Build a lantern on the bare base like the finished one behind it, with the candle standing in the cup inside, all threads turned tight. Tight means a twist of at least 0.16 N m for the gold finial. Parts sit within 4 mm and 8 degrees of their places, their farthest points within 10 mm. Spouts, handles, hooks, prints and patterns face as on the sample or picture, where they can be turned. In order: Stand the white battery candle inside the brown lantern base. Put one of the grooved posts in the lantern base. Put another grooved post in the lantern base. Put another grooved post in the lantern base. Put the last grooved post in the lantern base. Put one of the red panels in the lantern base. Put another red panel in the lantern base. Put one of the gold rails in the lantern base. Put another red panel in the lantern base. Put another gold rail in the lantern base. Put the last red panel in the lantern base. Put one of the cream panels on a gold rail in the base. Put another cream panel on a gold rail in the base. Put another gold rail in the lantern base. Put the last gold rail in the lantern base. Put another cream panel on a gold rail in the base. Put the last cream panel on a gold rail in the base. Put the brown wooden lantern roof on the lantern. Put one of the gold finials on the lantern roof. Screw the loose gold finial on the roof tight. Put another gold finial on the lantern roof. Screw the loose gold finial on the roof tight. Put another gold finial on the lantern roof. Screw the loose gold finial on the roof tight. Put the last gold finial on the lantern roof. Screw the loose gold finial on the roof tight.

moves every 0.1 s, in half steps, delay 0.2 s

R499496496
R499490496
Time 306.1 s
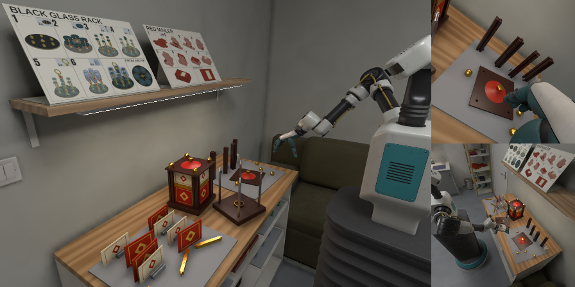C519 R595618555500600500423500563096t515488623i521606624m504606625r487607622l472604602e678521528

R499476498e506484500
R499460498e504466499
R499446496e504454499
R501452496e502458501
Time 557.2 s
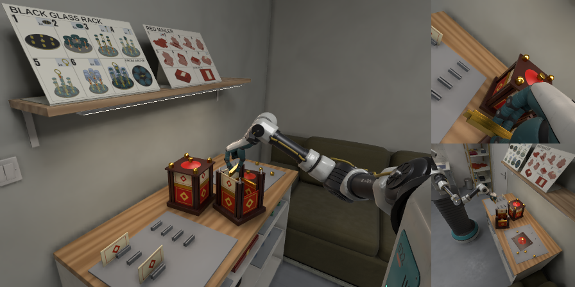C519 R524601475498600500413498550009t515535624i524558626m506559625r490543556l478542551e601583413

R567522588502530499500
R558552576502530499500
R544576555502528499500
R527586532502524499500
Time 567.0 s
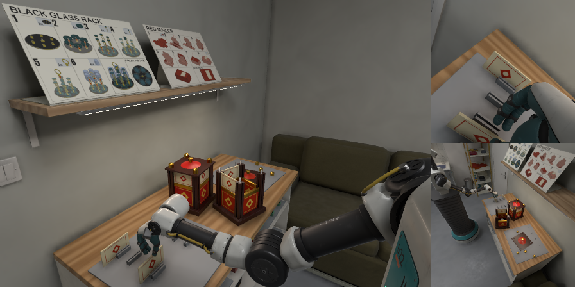C519 R446655416500600500411500546016t515531625i524562625m506562625r490540566l479539560e534607361

R499530498
R499528498
R501518498t500506500i500495500m500496500
R501508498
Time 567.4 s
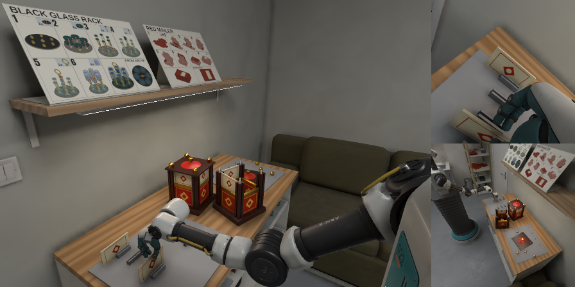C519 R446661416500600500411500546016t515531625i524562625m506562625r490540566l479539560e534607362

R501502498t500506500i500495500m500495500
R501498498t500505500i500495500m500495500
Rt500505500i500495500m500495500
Rt500505500i500494500m500495500
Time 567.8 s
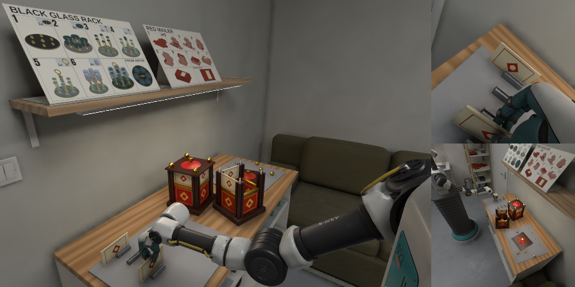C519 R446663416500600500411500546005t515537625i524557625m506557625r490540566l479539560e534606362

Rt500505498i500498499m500499499
Rt501512496i499496498m499497498r500500498l500500498
R501492498t502518492i498493496m499494496r500500497
R501480498t502518492i498491496m499492496r500500497l501500497
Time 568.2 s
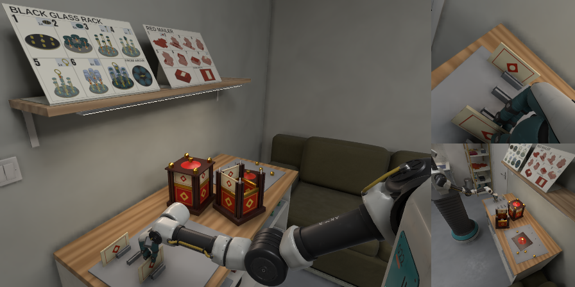C519 R446663416500600500411500546001t515539625i524554626m507555625r490540566l479539560e534607362

R507460502t502518493r500500497
R516438512r500500497l501501498
R534424528r500500497l500500498
R554420546r500500497l500500498
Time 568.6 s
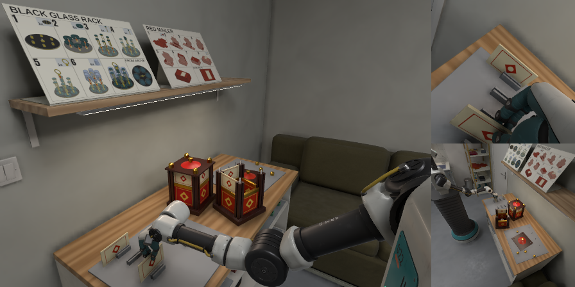C519 R447658417500600500411500546000t515541624i524554625m506555625r490540562l479539556e535608362

R569424556
R573424563i497491497r500501497l500501498
R575426563
R575426565
